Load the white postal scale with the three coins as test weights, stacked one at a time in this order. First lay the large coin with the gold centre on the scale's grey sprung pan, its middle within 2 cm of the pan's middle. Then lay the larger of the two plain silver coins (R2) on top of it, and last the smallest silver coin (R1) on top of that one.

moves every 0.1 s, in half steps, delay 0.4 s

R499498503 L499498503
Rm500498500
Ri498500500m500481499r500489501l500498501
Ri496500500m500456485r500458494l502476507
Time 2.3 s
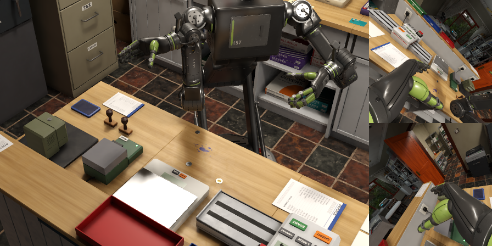C541 R460734600454524415412499547096t515488623i521606624m504606625r487607622l472604602e510800632 L595763602405528511505480598096t515512623i521394624m504394625r487393622l472396602e666797672

Ri495500500m502445462r502437467l506446496
Rm502459456r503450448l507439468
Ri498500500m502483469r502477457l505462455
Rl501489465
Rm500499494l500500486
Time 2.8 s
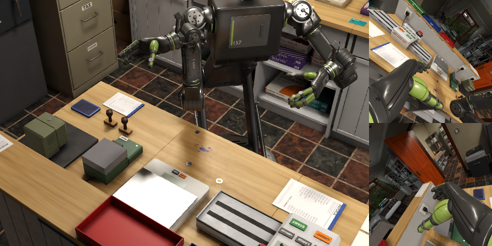C541 R460734600454524415412499547086t515488623i518605624m504572617r487577620l473589608e510800632 L595763602405528511505480598096t515512623i521394624m504394625r487393622l472396602e666797672

Rm500500496r500500498l500502495
Rr500500498l500501497
R497494504496502502500r500500498
R495490504494506505500r500500498
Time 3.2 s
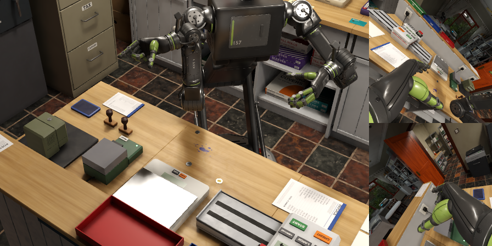C541 R460734600454524415412499547072t515488623i516605624m506544578r490539571l478538564e510800632 L595763602405528511505480598096t515512623i521394624m504394625r487393622l472396602e666797672

R491484504490510511500l501500499
R489476505485512516500
R489468505481512520500r500501499
R494462505479514525500e483520519
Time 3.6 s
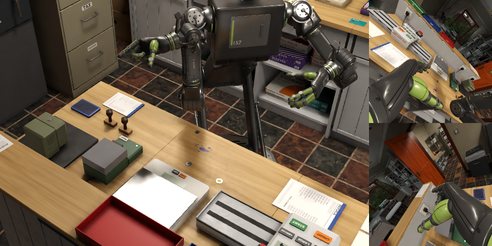C541 R460734600453522415412499548072t515488623i515605624m506544575r490539568l478539561e510800632 L595763602405528511505480598096t515512623i521394624m504394625r487393622l472396602e666797672

R502456504475512532500r500501499e482522524
R512452501471508538500e476526529
R522450496468504546500e467528533
R539450488468498550500e464528537
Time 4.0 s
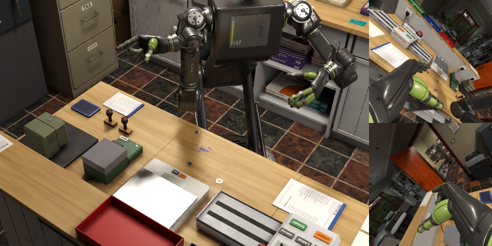C541 R457728601443506418418493556072t515488623i515605624m506544575r490540567l479539560e506802635 L595763602405528511505480598096t515512623i521394624m504394625r487393622l472396602e666797672

R557452480471488556500e461526540
R577462471475478560500e459524546
R599480460481468564500e455524550
R616502450489456565500e452522553
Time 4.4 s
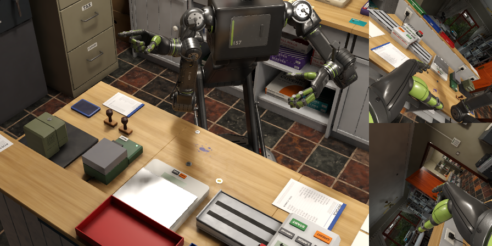C541 R461716600443471423424482563072t515488623i515606624m506544575r490540566l479539560e502807641 L595763602405528511505480598096t515512623i521394624m504394625r487393622l472396602e666798672

R629530441499444564500e450518554
R640562436512436563500e450514554
R646592438525438563500e449508552
R640610445535452570500e447498543
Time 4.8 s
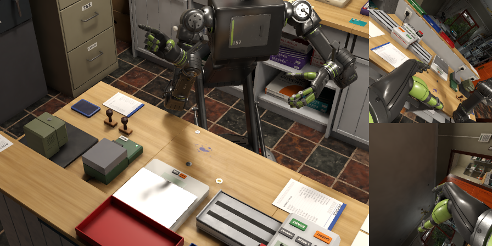C541 R481709592478440423427458553072t515488623i515606624m506544575r490540566l479539560e493812650 L595763602405528511505480598096t515512623i521394624m504394625r487393622l472396602e666797672

R630626452538466581500e446490532
R610648457541478587500e448484522
R590668462547484586500
R571664478549486576500e450474506
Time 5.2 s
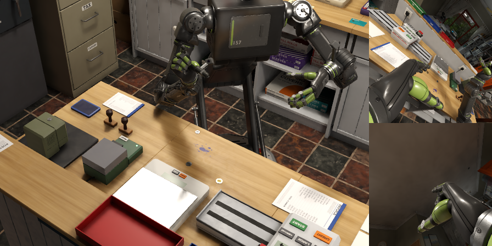C541 R514725578540455420440421515072t515488623i515606624m506544575r490540566l479539560e483816661 L595763602405528511505480598096t515512623i521394624m504394625r487393622l472396602e666797672

R555636494546486560500e455470494
R538614500544492546500e463468487 L501498502
R519594502539500537500e466468485
R497586499537510531500e469468486
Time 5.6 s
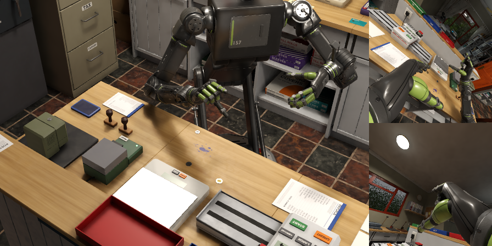C541 R537760569563514424497402479072t515488623i515606624m506544575r490540566l479539560e473813666 L595763602405528511505480598096t515512623i521394624m504394625r487393622l472396602e666797672

R478576495533518529500e470470488
R465564492528526522500e473472490
R458550491522530518500e476474491
R454536491514530516500e479476492
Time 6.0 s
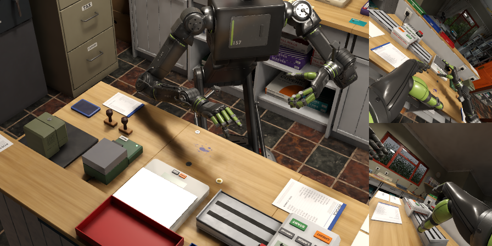C541 R543787569554557437528418450072t515488623i515606624m506544575r490540566l479539560e465807665 L595763602405528511505480598096t515512623i521394624m504394625r487393622l472396602e666797672

R452526492510530511500e481478493
R454516491504528509500e484480494
R456508492501526506500e487482495
R464504495499522503500e490486498
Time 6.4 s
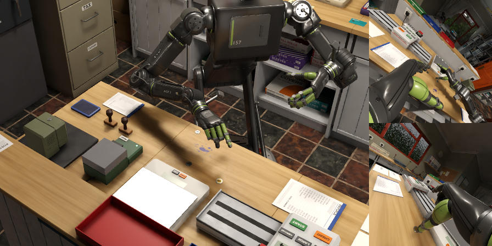C541 R534801567531575442528434430072t515488623i515606624m506544575r490540566l479539560e459801663 L595763602405528511505480598096t515512623i521394624m504394625r487393622l472396602e666797672

R472500498499518503500e492490497
R479498499499512503500e495492498
R487498500498508501500e496496500
R491496500e497498499
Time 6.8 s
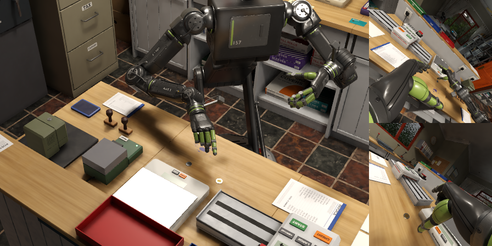C541 R524805565515578439516438424072t515488623i515606624m506544575r490540566l479539560e455797662 L595763602405528511505480598096t515512623i521394624m504394625r487393622l472396602e666797672

Re499500498
hold
hold
hold
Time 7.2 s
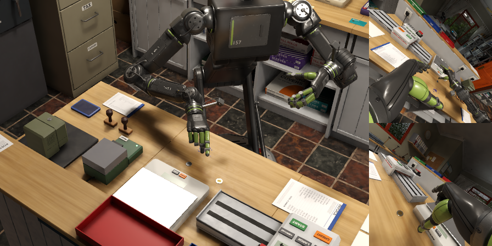C541 R519806564509578438510437423072t515488623i515606624m506544575r490540566l479539560e454795662 L595763602405528511505480598096t515512623i521394624m504394625r487393622l472396602e666797672

hold
hold
R502496504
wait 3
R508506498t500510502i500490502
R516514492501500502500t500512501i500489501
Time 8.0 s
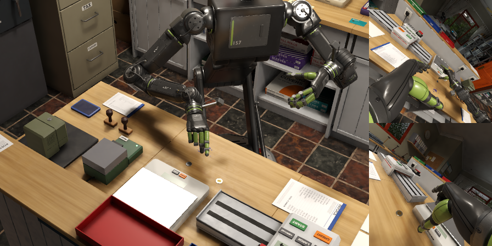C541 R519805564509578438510437423072t515488623i515606624m506544575r490540566l479539560e454795662 L595763602405528511505480598096t515512623i521394624m504394625r487393622l472396602e666797672

R524520486514500502500t500513501i500487500
R531526481529500504500t500509497i500489492
R537532476536500505500t500510492i500487485
R541538474536500505500t501513483i501488484
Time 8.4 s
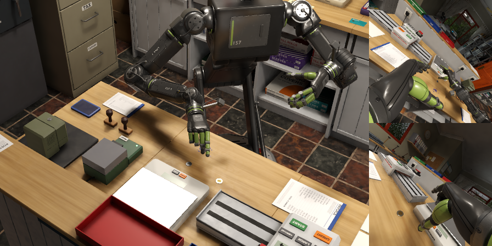C541 R520806564509578438511437423064t515493624i515599625m506544575r490540566l479539560e454795661 L595763602405528511505480598096t515512623i521394624m504394625r487393622l472396602e666797672

R539542475536500505500i501490490
R535542477536500505500t500510490i500497496
R525540482536500505500t499503496i500496499
R516536488536500505500t500503499
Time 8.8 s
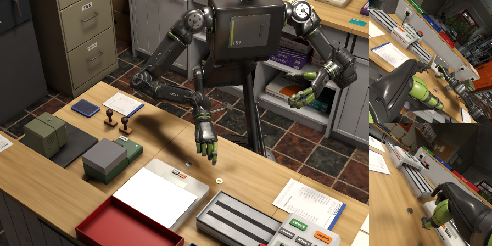C541 R527814559506589455512455412039t516508620i516581614m506544575r490540566l479539560e461796652 L595763602405528511505480598096t515512623i521394624m504394625r487393622l472396602e666797672

R509526491536500505500t500502499m500500499r500500499
R505518496533500504500t501509498i501492497m500500497r500500497l500500498
R500508500519500502500t500502499i500497499m500500499r500500499l500499500
R499500503507500501500t501506499i501493498m500500498r500500498l500500498
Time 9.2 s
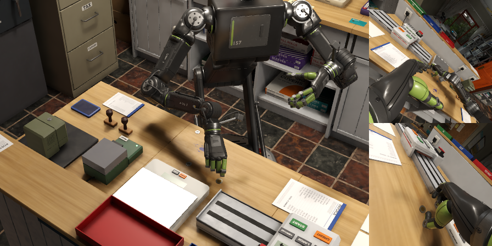C541 R533824555502598481513481403025t516519607i516574607m506544575r490540566l479539560e473796641 L595763602405528511505480598096t515512623i521394624m504394625r487393622l472396602e666797672

Rt500497501i499504502m500500502r500500501l500500501
hold
R500500500t500497501i499504502r500500502
R495504498498496501500e494494501
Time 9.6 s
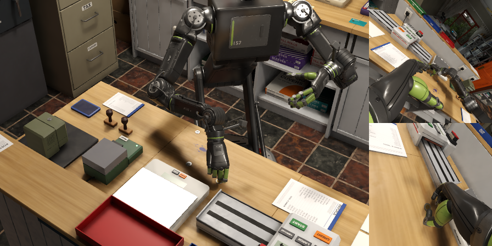C541 R534828555500600500514500401018t516524605i517568606m506544573r490540565l479539559e479793635 L595763602405528511505480598096t515512623i521394624m504394625r487393622l472396602e666797672

R490506498498492501500
R491502500499494498500
hold
R501498502
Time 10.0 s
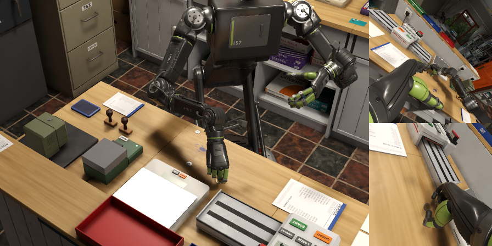C541 R534828555500600500514500401021t517522606i517572608m506544574r490540566l479539559e479793634 L595763602405528511505480598096t515512623i521394624m504394625r487393622l472396602e666798672

hold
R500500500i500499500
R502506499t500501500
R502516499
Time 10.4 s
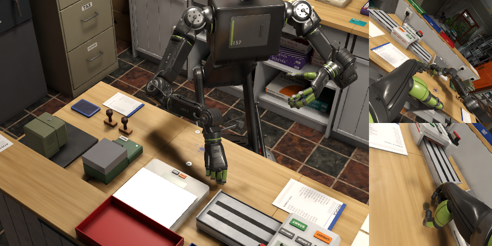C541 R533829554500600500517500402021t517522606i517571608m506544575r490540566l479539560e478792635 L595763602405528511505480598096t515512623i521394624m504394625r487393622l472396602e666797672

R502520499
R500520500
R501514502
R501508502
hold
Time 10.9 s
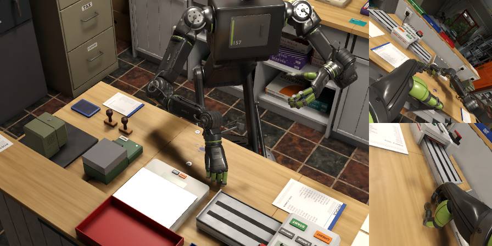C541 R533831554500600500517500402020t517523606i517571608m506544575r490540566l479539560e478792635 L595763602405528511505480598096t515512623i521394624m504394625r487393622l472396602e666797672

R498500501
Rt501505500i501495500
hold
Ri500495500
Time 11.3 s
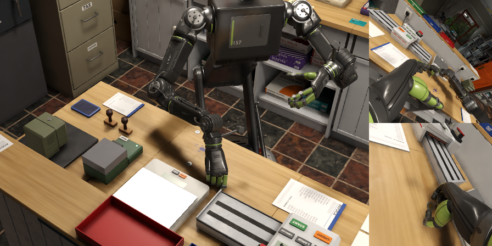C541 R533834554501600500517500402019t517523606i517570608m506544575r490540566l479539560e479794636 L595763602405528511505480598096t515512623i521394624m504394625r487393622l472396602e666797672

Rt500502500i500495500
Ri500495500
Rt500502500i501495500
Rt500500499i500498499
Rt500504498i501496498m500500497r500500498l500500498
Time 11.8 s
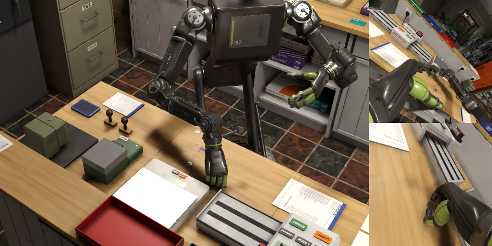C541 R533834554501600500517500402013t518527606i518566608m506544575r490540566l479539560e479794636 L595763602405528511505480598096t515512623i521394624m504394625r487393622l472396602e666797672

Rt500508496i501492496r500500497l501500497
Rm500500497r500500497
Rt501510496i502489495m500500497r500500497l501501497
Rm500500497r500500497
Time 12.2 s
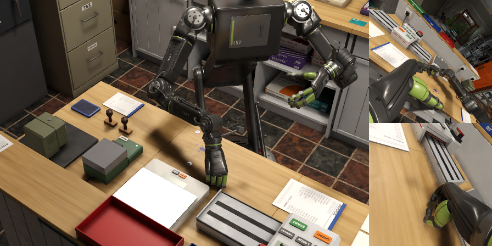C541 R533834554501600500517500402011t518527607i518563608m506544574r490540566l479539560e479794636 L595763602405528511505480598096t515512623i521394624m504394625r487393622l472396602e666797672

Rm500500497r500500497l500500498
Rt500509496m500500497r500500497l500500498
R501500502
Rm500500497r500501497l500501498
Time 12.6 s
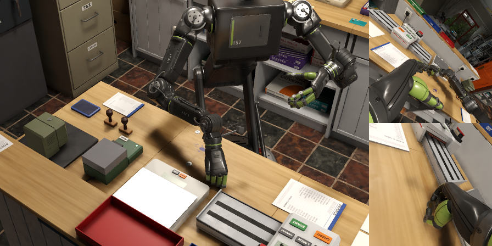C541 R533834554501600500517500402011t518528607i518564608m506544571r490540563l479540556e479794636 L595763602405528511505480598096t515512623i521394624m504394625r487393622l472396602e666797672

R499494503
R498490501497500499500m500500497l500501498
R494478501486504493500
R492470502474508488500m500501498r500501499l500501499
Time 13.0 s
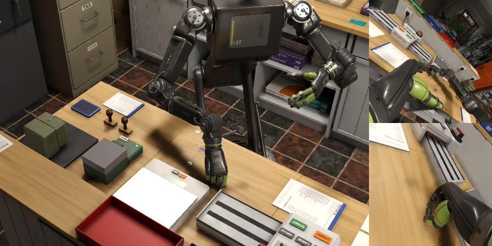C541 R533834554500600500517500402011t518528607i518564608m506544567r490540559l479540553e479794636 L595763602405528511505480598096t515512623i521394624m504394625r487393622l472396602e666797672

R488460503469510486500
R485450501466510485500
R478444495466508485500r499502499
R469442490467508487500
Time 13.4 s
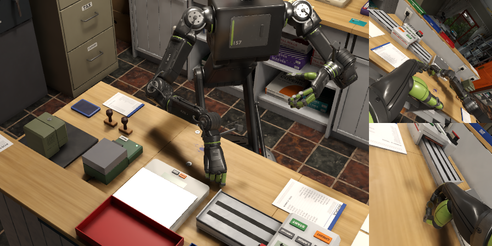C541 R533832553503600493515493401011t518528607i518563608m506544563r490541557l478541551e477794637 L595763602405528511505480598096t515512623i521394624m504394625r487393622l472396602e666797672

R458450486467510487500
R451458481468510488500e472504531
R444470475473510490500e476502524
R441480473480510494500e484502518
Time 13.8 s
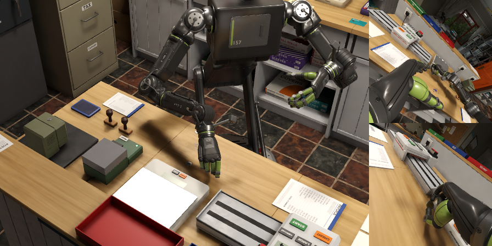C541 R529821552513594469507468406011t518528607i518563608m506545563r490542556l478542551e470797644 L595763602405528511505480598096t515512623i521394624m504394625r487393622l472396602e666797672

R438492472488510497500e490500511
R437494470493510499500e491494504
R439498469499510498500e491488495
R439496469503512501500e492482488
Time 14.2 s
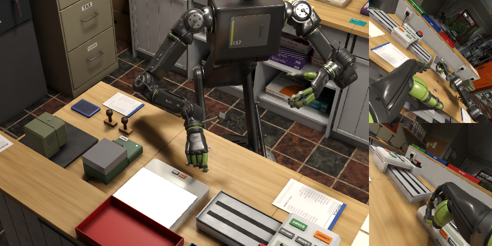C541 R518813546517584449497448414011t518528607i518563608m506545563r490543556l478542551e464797651 L595763602405528511505480598096t515512623i521394624m504394625r487393622l472396602e666797672

R438496467510512502500
R440496466515510504500
R442498465525510506500
R441498464531510505500
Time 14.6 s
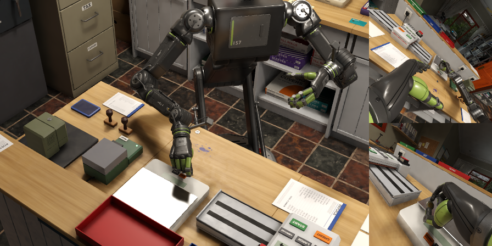C541 R504812539514582445490445417011t518528607i518563608m506545563r490543556l478542551e462796652 L595763602405528511505480598096t515512623i521394624m504394625r487393622l472396602e666797672

R439500464534510506500
R442508465534510506500
R452514469536510505500
R465518477535510504500
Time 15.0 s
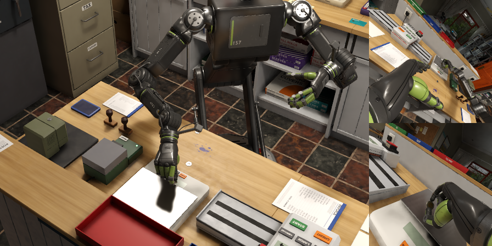C541 R491812531507590456484458411011t518528607i518563608m506545563r490543556l478542551e461789646 L594763602405528511505480598096t515512623i521394624m504394625r487393622l472396602e666797672

R477518484535510504500
R486516489533508504500
R494508496520504504500
Rt499510495
